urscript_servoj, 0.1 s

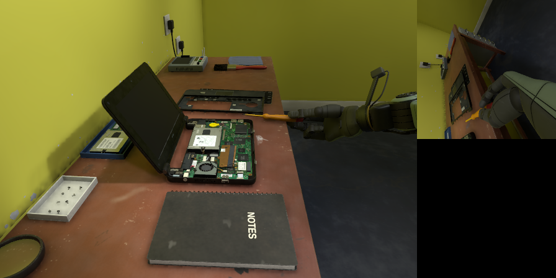R joints -7 -10 79 76 -46 32, 462 254 12, 8 100 0, 70 -6 -71, 3, tips 21 44 148, 30 62 149, 8 70 150, -13 48 76. Torso joints 689. Camera -289 379 359, 86 13 -49, 13 -99 -4
servoj([-0.1258, -0.1819, 1.3703, 1.3189, -0.8012, 0.5556])
rq_move(248)
set_thumb([0.021, 0.044, 0.148])
set_index([0.030, 0.062, 0.149])
set_middle([0.008, 0.070, 0.150])
set_ring([-0.013, 0.048, 0.076])
set_torso([0.689])

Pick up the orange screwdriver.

rq_move(255)
set_thumb([0.020, 0.054, 0.145])
set_index([0.029, 0.060, 0.148])
set_middle([0.007, 0.062, 0.147])
set_ring([-0.013, 0.048, 0.073])
